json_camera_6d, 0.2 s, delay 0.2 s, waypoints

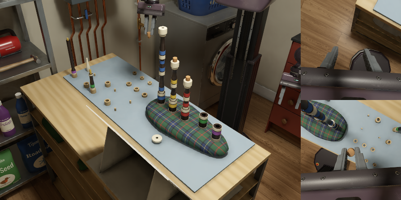R -5 -299 1305, -9 93 35, -95 -19 26, 16. L 576 15 1242, -16 93 32, -89 -28 37, 56. Base. Camera 903, 0 -80 -60
{"right": {"position": [-0.005, -0.299, 1.305], "rotation": [-0.307, 0.306, -0.901, -0.947, -0.190, 0.258], "gripper": 0.016}, "left": {"position": [0.576, 0.015, 1.242], "rotation": [-0.437, 0.226, -0.870, -0.885, -0.278, 0.373], "gripper": 0.056}, "base": [0.000, 0.000, 0.000]}

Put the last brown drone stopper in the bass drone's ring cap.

{"right": {"position": [0.015, -0.331, 1.213], "rotation": [-0.300, 0.308, -0.903, -0.950, -0.186, 0.253], "gripper": 0.001}, "left": {"position": [0.577, 0.015, 1.242], "rotation": [-0.438, 0.226, -0.870, -0.885, -0.278, 0.373], "gripper": 0.056}, "base": [0.000, 0.000, 0.000]}
